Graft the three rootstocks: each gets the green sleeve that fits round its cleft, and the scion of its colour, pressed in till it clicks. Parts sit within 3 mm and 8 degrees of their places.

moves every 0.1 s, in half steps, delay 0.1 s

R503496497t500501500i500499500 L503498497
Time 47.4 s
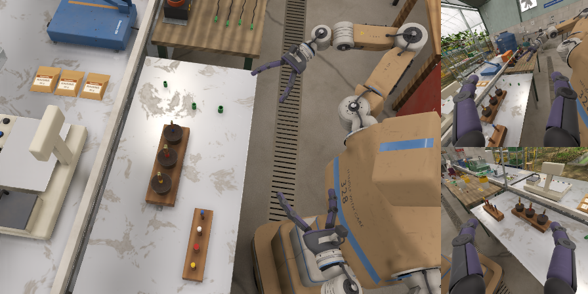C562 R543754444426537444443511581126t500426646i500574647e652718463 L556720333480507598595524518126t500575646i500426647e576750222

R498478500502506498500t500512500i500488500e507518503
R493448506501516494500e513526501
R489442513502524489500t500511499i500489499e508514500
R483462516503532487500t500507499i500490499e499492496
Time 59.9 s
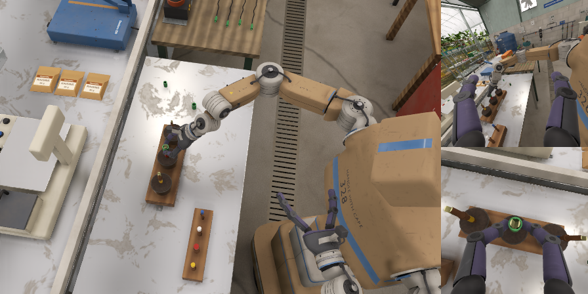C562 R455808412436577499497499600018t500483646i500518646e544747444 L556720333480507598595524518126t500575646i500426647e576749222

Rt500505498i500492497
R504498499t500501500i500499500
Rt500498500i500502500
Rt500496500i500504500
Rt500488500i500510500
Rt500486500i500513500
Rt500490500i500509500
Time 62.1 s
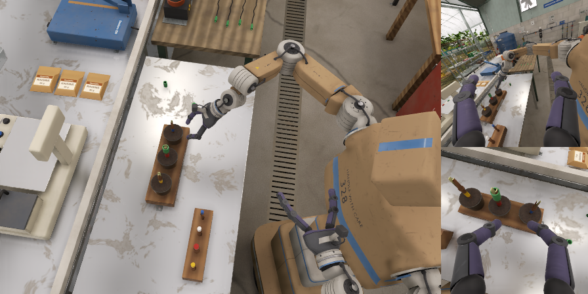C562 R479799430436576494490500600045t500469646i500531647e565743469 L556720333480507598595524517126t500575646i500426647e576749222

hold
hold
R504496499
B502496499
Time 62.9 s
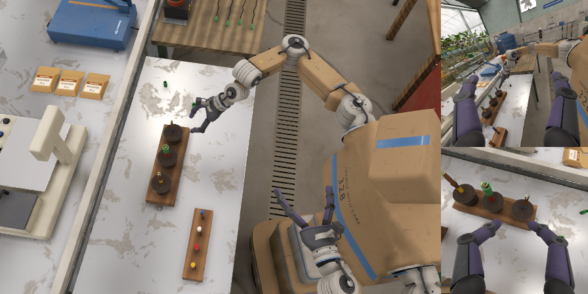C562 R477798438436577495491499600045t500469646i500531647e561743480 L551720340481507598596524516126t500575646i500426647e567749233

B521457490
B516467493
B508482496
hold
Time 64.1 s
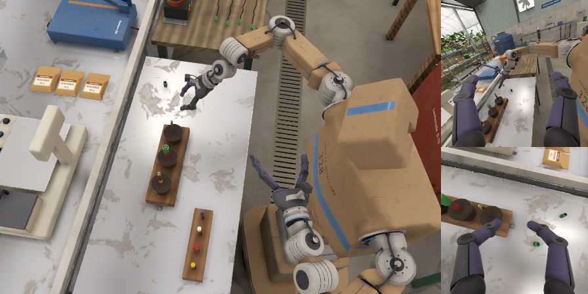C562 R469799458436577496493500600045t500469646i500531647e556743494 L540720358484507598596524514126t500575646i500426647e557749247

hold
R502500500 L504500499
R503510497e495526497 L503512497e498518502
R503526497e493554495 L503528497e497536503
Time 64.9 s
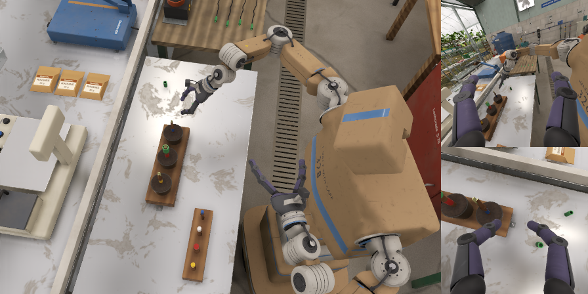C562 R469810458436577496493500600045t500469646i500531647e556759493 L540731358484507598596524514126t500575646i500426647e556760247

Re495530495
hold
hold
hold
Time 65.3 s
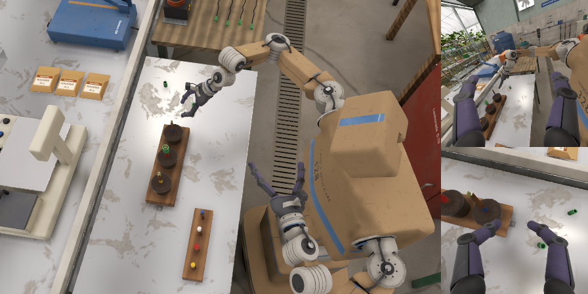C562 R469811458436577496493500600045t500469646i500531647e555763493 L541732358484507598596525514126t500575646i500426647e555762248

hold
R495504530501508504500
R484512563502514508500
R477520589501520512500
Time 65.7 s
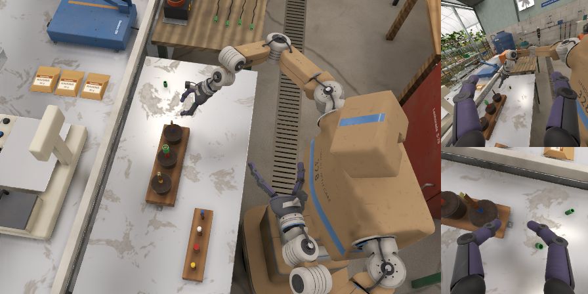C562 R466813467434575500500499600045t500468646i500531647e557763494 L540732358484507598596524514126t500575646i500426647e555762248

R474522600501524514500
R473524607501526514500
R473524605504526516500
R472526603504530518500
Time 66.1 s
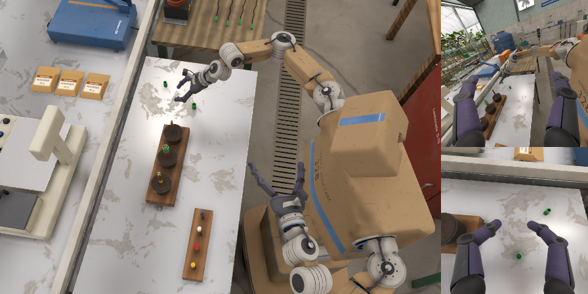C562 R460818486429569512515499599045t500468646i500531647e562765497 L540732358484507598596524514126t500575646i500426647e555762248

R471530597503532520500
R469536589501524514500
R468544583502514508500
R468548559
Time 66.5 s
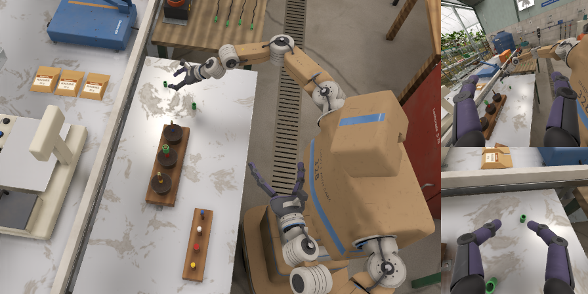C562 R454825505426563524531500595045t500468646i500531647e561769495 L540732358484507598596524514126t500575646i500426647e555762247

R473548533
R484528512
hold
hold
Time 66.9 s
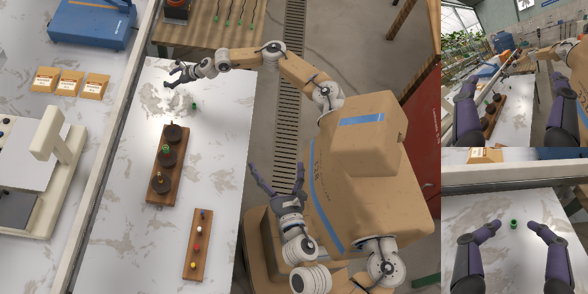C562 R450832510426562525532500595045t500468646i500531647e556771492 L540732358484507598596524514126t500575646i500426647e555762247

R503496497
hold
hold
R501496496
hold
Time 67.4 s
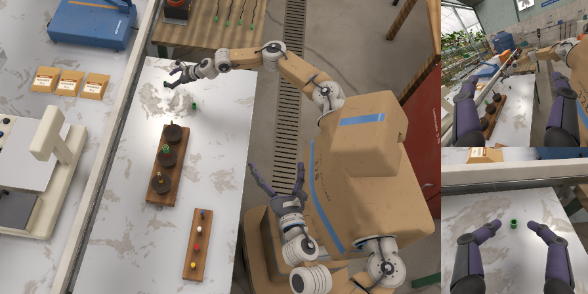C562 R450832510426562525532500595045t500468646i500531647e556772492 L540732358484507598596524514126t500575646i500426647e555762247

hold
hold
R494518499t500505500i500495500
R484538504500500502500
R479544505t500505500i500495500
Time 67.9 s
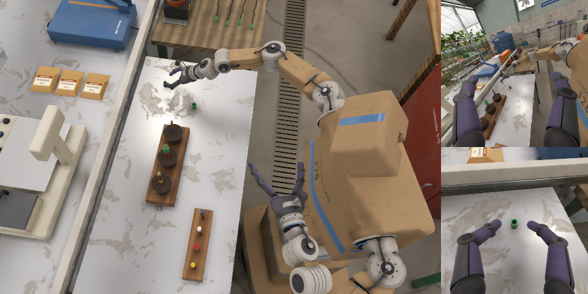C562 R448837510425562525532500595039t500472646i500528647e553773489 L541732358484507598596524514126t500575646i500426647e555762247

R482536504t500505500i500495500
R492520500t500505500i500495500
Rt500505500i500495500
Rt500505500i500495500
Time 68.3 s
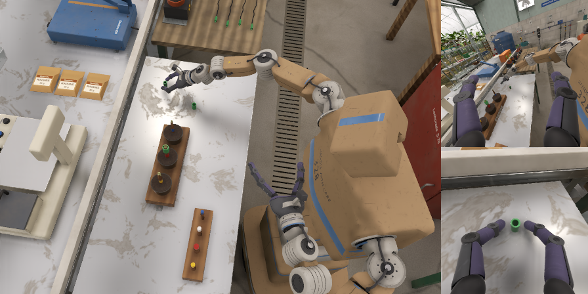C562 R445842511425561525532500595027t500478646i500522647e549776485 L540732358484507598596524514126t500575646i500426647e555762247

Rt500505500i500495500
Rt500505500i500495500
Rt500505500i500495500
Rt500505500i500495500
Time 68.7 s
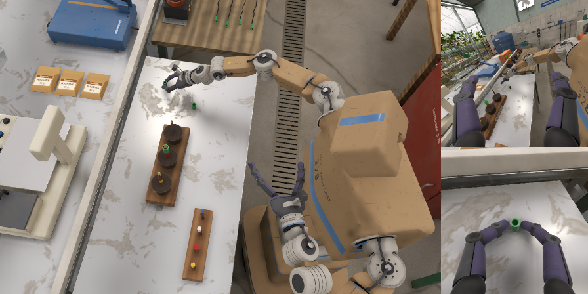C562 R445842511425561525532500595017t500483646i500517647e549776485 L540732358484507598596524514126t500575646i500426647e555762247

Rt500505500i500495500
Rt500503499i500496499
Rt500506497i500490496
R504494499t500509495i500485493
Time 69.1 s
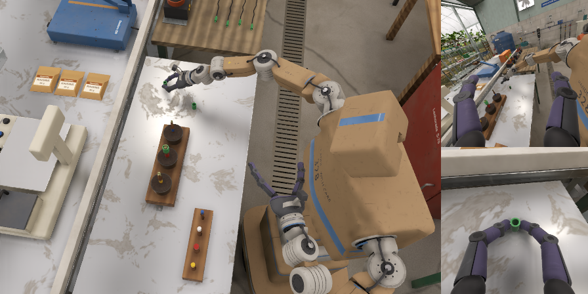C562 R445842511425561525532500595013t500486647i500516647e549776485 L540732358484507598596524514126t500575646i500426647e555762247

hold
R504494499t500510496i500485494
hold
Ri500486495
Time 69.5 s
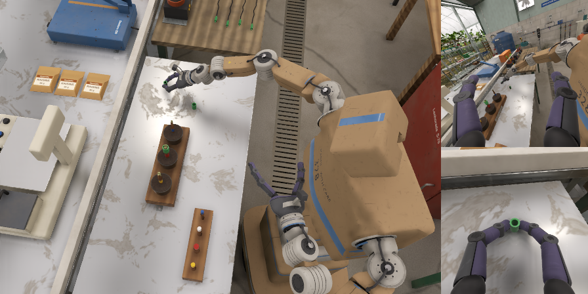C562 R445842511425561525532500595011t500486646i500514646e549776485 L540732358484507598596524514126t500575646i500426647e555762248

hold
R503480497
R503452497e501466514
R505426487e505446523
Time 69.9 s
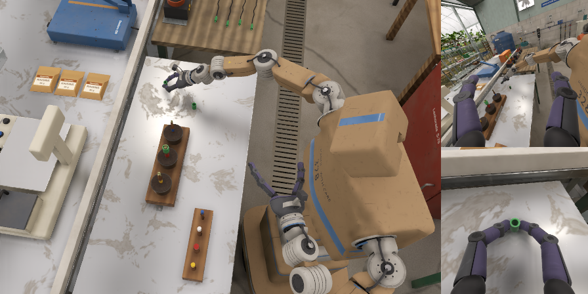C562 R445840511425561525532500595011t500486646i500514646e550773487 L540732358484507598596524514126t500575646i500426647e555762247

R508410465
R514406444500494500500
R515408433500486500500
R518412426500482498500
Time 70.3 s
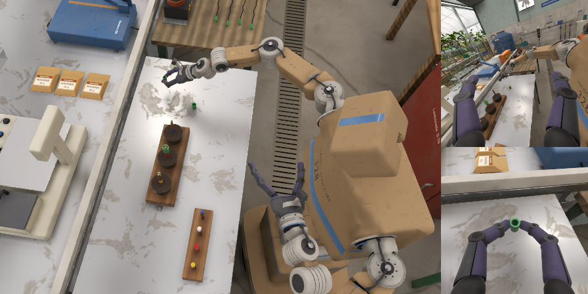C562 R447823503424561523530500596011t500486646i500514646e555763493 L540732358484507598596524514126t500575646i500426647e555762247

R517416420500482498500
R518420416500484500500
R518422410500484500500
R518430408500484498500
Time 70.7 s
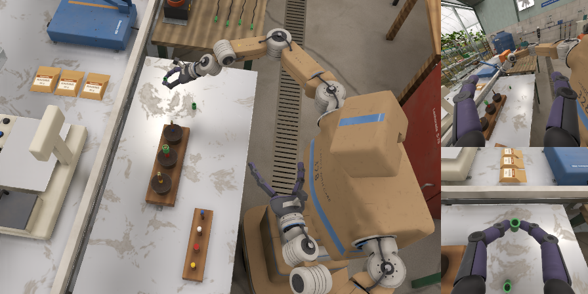C562 R450807487422561514518500598011t500486646i500514646e558757495 L540732358484507598596524514126t500575646i500426647e555762248

R519434405500482498500
R520440401500482500500
R520448399500482500500
R521458393500480498500
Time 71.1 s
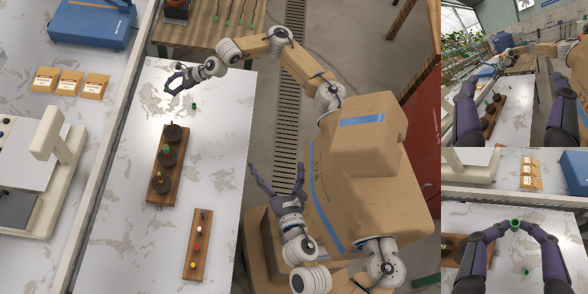C562 R454794465421561504505500600011t500486646i500514646e555754493 L540732358484507598596524514126t500575646i500426647e555762248

R522466390500478498500
R523482394500480500500
R520504401500484500500e468492475
R516526425500488498500e474504477
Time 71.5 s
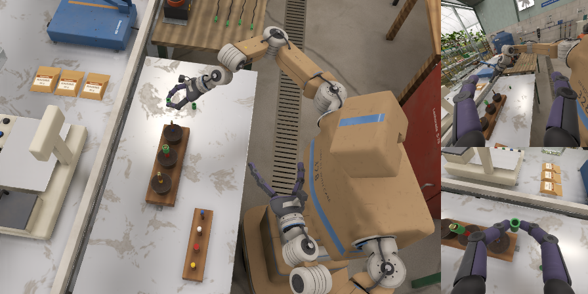C562 R458790446421561495493500600011t500486646i500514646e549752489 L540732358484507598596524514126t500575646i500426647e555762248

R511542459e487514489
R505540487
R503520497
hold
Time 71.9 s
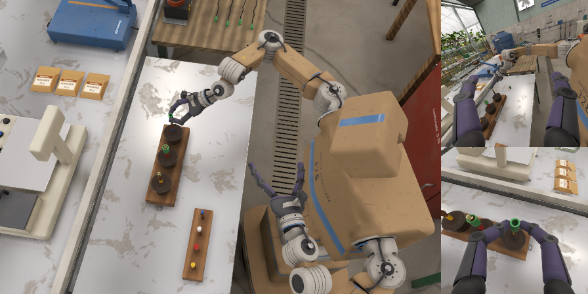C562 R459797438422562492489500599011t500486646i500514646e547755488 L540732358484507598596524514126t500575646i500426647e555762248

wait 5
R502496500
hold
hold
hold
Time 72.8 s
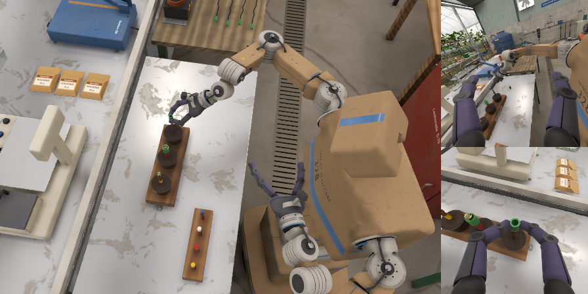C562 R459798439422562491489500599011t500486646i500514646e547755488 L540732358484507598596524514126t500575646i500426647e555762248

R502498500
R502500500
R502504500
R502506498
R502508498
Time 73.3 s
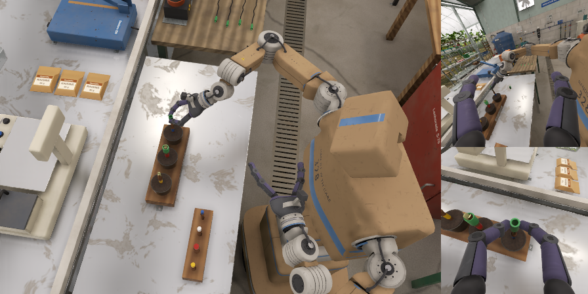C562 R459799439422562491489500599011t500486646i500514646e547755488 L540732358484507598596524514126t500575646i500426647e555762248

R502508498
R502510500
R504510499
R504508499
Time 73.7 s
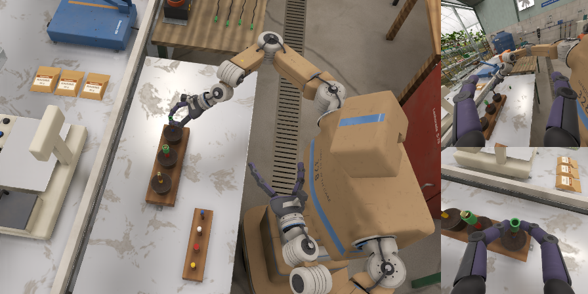C562 R459802439422562491489500599011t500486646i500514646e548756488 L540732358484507598596524514126t500575646i500426647e555762248

R502508498
R502508498
R502508498
R504508499
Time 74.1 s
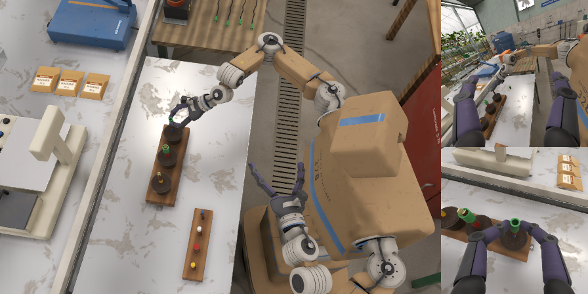C562 R459804439422562491489500599011t500486646i500514646e548757488 L540732358484507598596524514126t500575646i500426647e555762248

R502508500
R502508498
R502510498
R502510500
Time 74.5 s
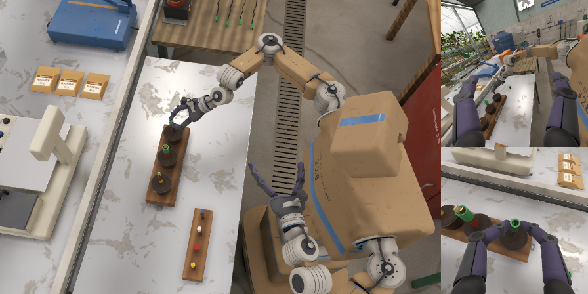C562 R459807439422562491489500599011t500486646i500514646e548759488 L540732358484507598596524514126t500575646i500426647e555762248

R502506500
R502502500
hold
hold
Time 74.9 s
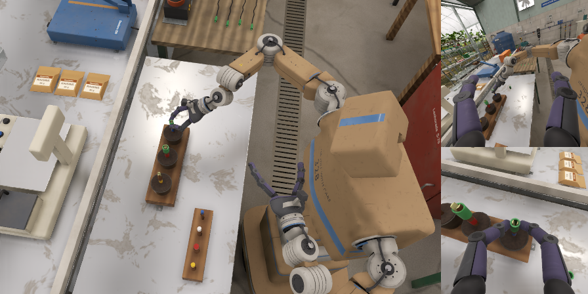C562 R459808439422562491489500599011t500486646i500514646e548759488 L540732358484507598596524514126t500575646i500426647e555762248

hold
Rt500505498i500492497
R502498498t500501500i500499500
Rt500498500i500502500
Rt500496500i500504500
Rt500489500i500510500
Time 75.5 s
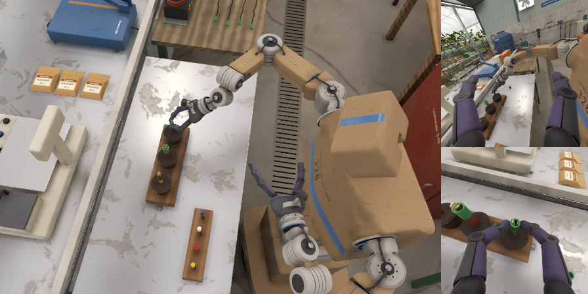C562 R459808439422562491489500599016t500484646i500517647e548759488 L540732358484507598596524514126t500575646i500426647e555762248

Rt500482500i500517500
Rt500486500i500514500
Ri500508500
hold
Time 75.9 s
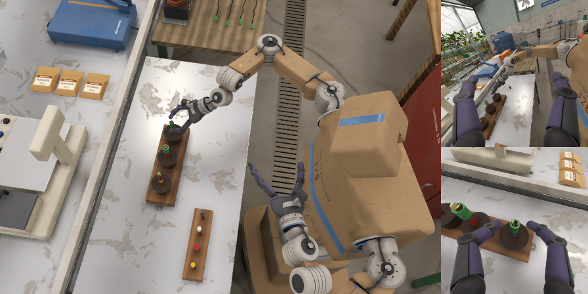C562 R459808439422562491489500599048t500467646i500532647e548759488 L540732358484507598596524514126t500575646i500426647e555762248

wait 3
R510484500
R521460501
R533440511
R543436525500502500500
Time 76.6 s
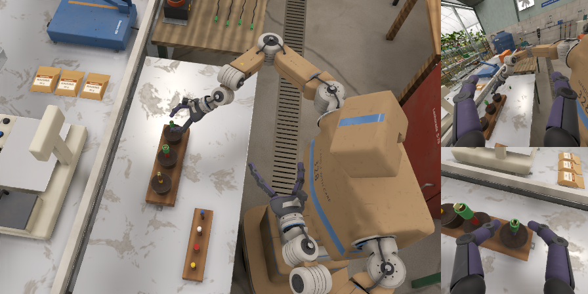C562 R461803439422562491489500599048t500467646i500532647e550757490 L540732358484507598596524514126t500575646i500426647e555762248

R548448547499508496500
R548472567499518488500
R548498583498526484500
R545522588500526484500
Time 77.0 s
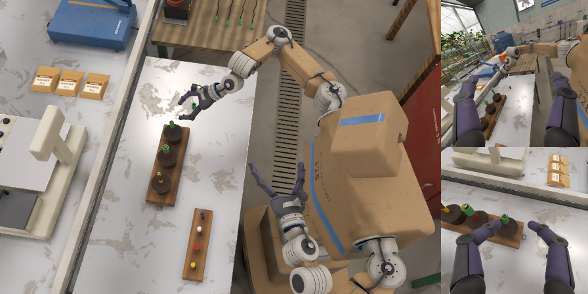C562 R470796450424565497497501600048t500467646i500532647e557753495 L541732358484507598596524514126t500575646i500426647e555762248

R542542587501522485500
R541558579501520487500
R537568572500520490500
R531574563500520490500
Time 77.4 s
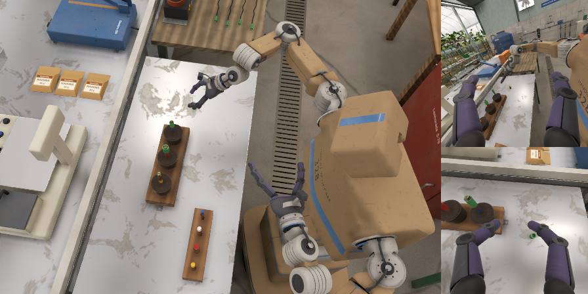C562 R479806468431572508513501599048t500467646i500532647e566755499 L540732358484507598596524514126t500575646i500426647e555762248

R524582558500518490500
R516586552500512492500
R507580537
R497566521500502500500
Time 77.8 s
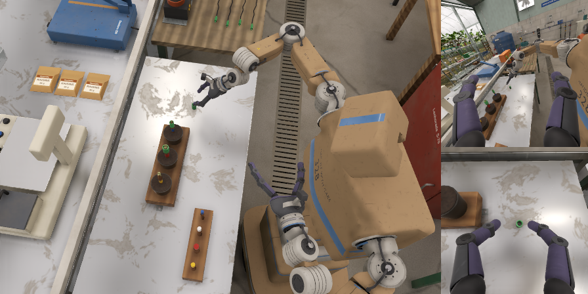C562 R483824480438577515523500597048t500467646i500532647e570758501 L540732358484507598596524514126t500575646i500426647e555762248

R494542508
R496516501
hold
hold
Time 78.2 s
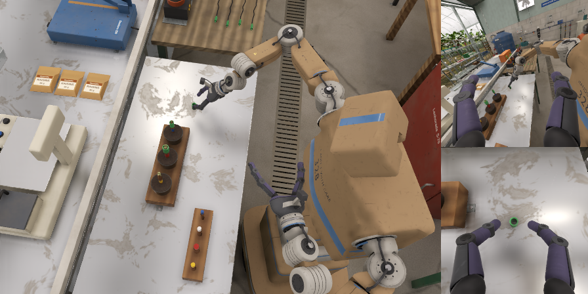C562 R482832482438577515524500597048t500467646i500532647e570760501 L540732358484507598596524514126t500575646i500426647e555762248

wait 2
R502496498
R501496496
hold
R501496496
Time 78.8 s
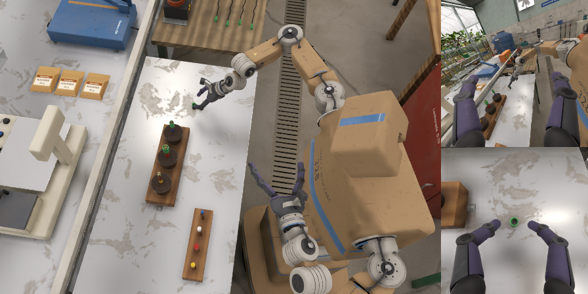C562 R481832481437577515524500597048t500467646i500532647e569760501 L540732358484507598596524514126t500575646i500426647e555762248

hold
hold
R496518501t500505500i500495500
R490542502
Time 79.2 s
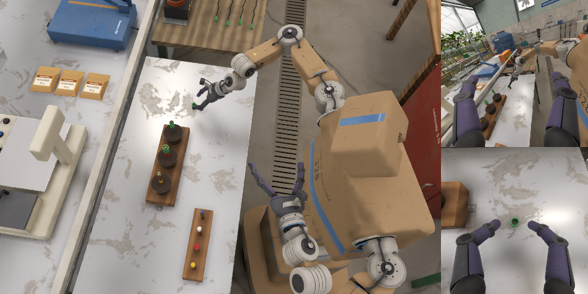C562 R481833481437577515524500597046t500468646i500531647e569760500 L541732358484507598596524514126t500575646i500426647e555762248

R486550503t500505500i500495500
R488542503t500505500i500495500
R494522501t500505500i500495500
Rt500505500i500495500
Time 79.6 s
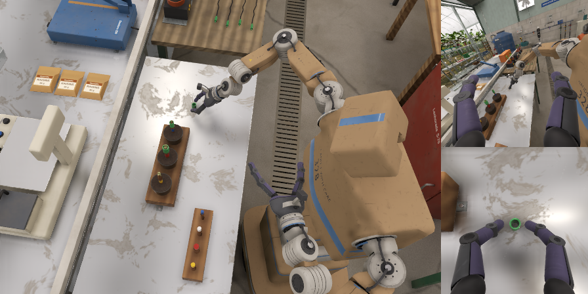C562 R478842482438577515524500597033t500475646i500525647e566764499 L540732358484507598596524514126t500575646i500426647e555762248

Rt500505500i500495500
Rt500505500i500495500
Rt500505500i500495500
Rt500505500i500495500
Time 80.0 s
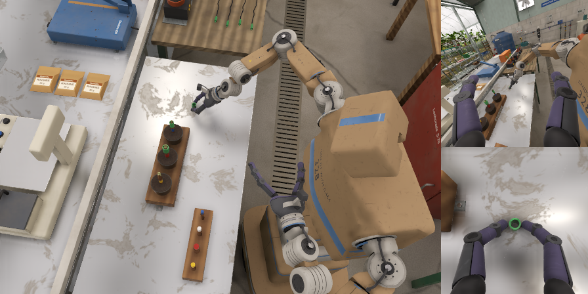C562 R478842482437577515524500597020t500482646i500518647e566764499 L540732358484507598596524514126t500575646i500426647e555762248

Rt500505500i500495500
Rt500505500i500495500
Rt500503499i500494498
Rt500506497i500489495
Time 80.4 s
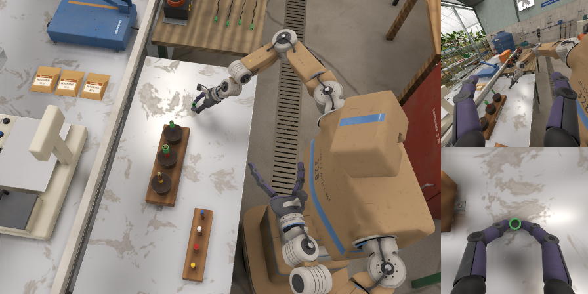C562 R478842482437577515524500597016t500484647i500517647e566764499 L540732358484507598596524514126t500575646i500426647e555762248

Rt500509495i500484493
Ri500486494
Rt500511496i500486495
hold
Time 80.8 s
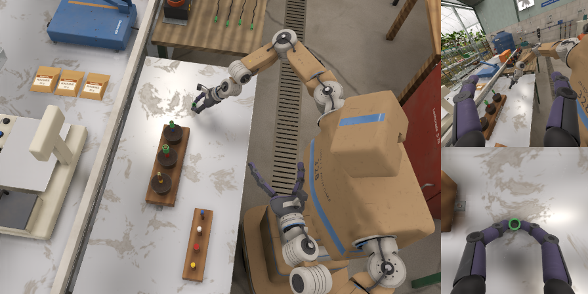C562 R478842482437577515524500597014t500484646i500515646e566764499 L540732358484507598596524514126t500575646i500426647e555762248

hold
R502466498
R501432496500498500500
R499404486500494500500
R493394471502492500500e487468499
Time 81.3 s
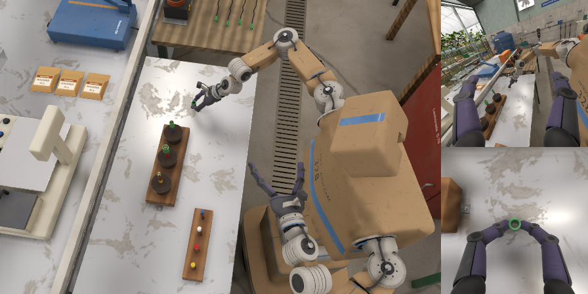C562 R478831481437576514522500598014t500484646i500516646e568760500 L540732358484507598596524514126t500575646i500426647e555762248

R489396451502490498500
R483402436500488498500
R480412421500484498500
R475418409500482500500
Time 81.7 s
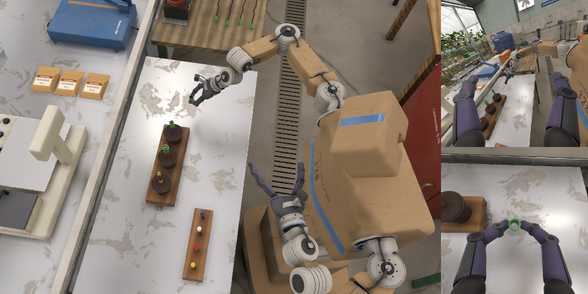C562 R475812469436577508513500599014t500484646i500516646e561755497 L540732358484507598596524514126t500575646i500426647e555762248

R474428403500482500500
R473438400500484500500e431468450
R474446397500486500500e434450443
R474448395500486500500e441440440
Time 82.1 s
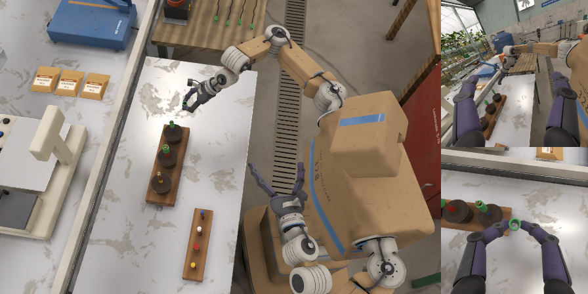C562 R469799449436577501501500600014t500484646i500516646e548748488 L540732358484507598596524514126t500575646i500426647e555762248

R472450394500484500500e446438434
R472458394500482500500e451444431
R471464392500482500500
R473470389500480500500
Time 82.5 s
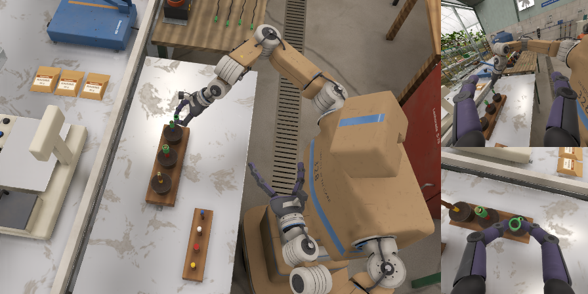C562 R462791427436577493490500599014t500484646i500516646e538737474 L540732358484507598596524514126t500575646i500426647e555762248

R472476387500480500500
R470484388498478500500
R470490388498474502500
R471498390498472502500
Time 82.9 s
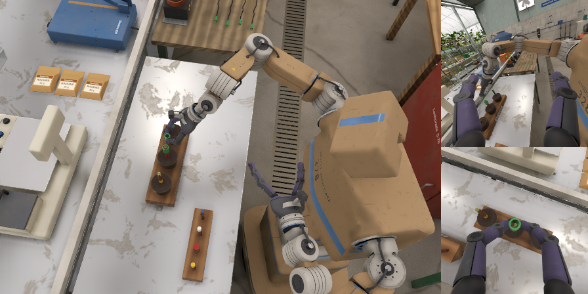C562 R456788407438577485477500597014t500484646i500516646e530734458 L540732358484507598596524514126t500575646i500426647e555762248

R472512394500478500500
R475528409500488500500
R487542442
R497548476498498502500
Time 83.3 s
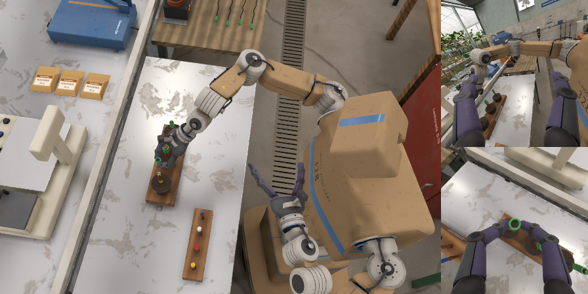C562 R450793385441577477464500593014t500484646i500516646e525737443 L540732358484507598596524514126t500575646i500426647e555762248

R502534500
hold
hold
hold
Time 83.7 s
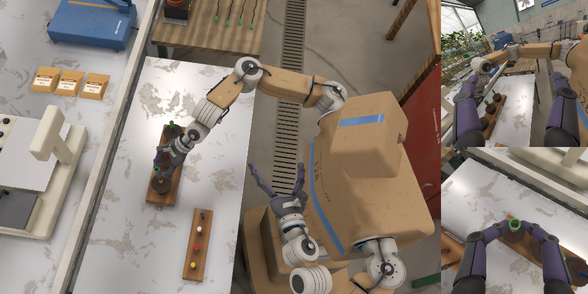C562 R450798384440577476464500593014t500484646i500516646e524740444 L541732358484507598596524514126t500575646i500426647e555762248

hold
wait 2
R503498503
R503498505
hold
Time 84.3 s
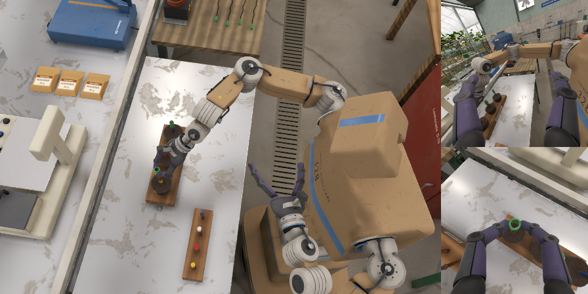C562 R450798385440577477464500593014t500484646i500516646e524740444 L540732358484507598596524514126t500575646i500426647e555762248

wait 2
R504498499
R506500499
R508502498
R506506501
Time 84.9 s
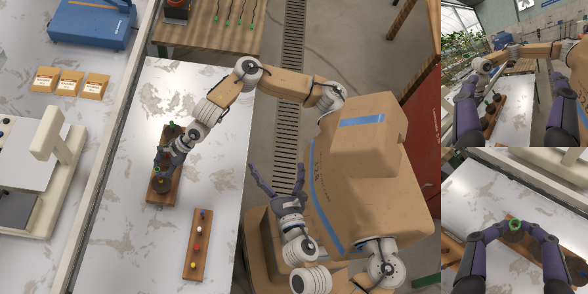C562 R450798385440577477464500593014t500484646i500516646e524740444 L540732358484507598596524514126t500575646i500426647e555762248

R504508501
R502508502
R502508502
R502510502
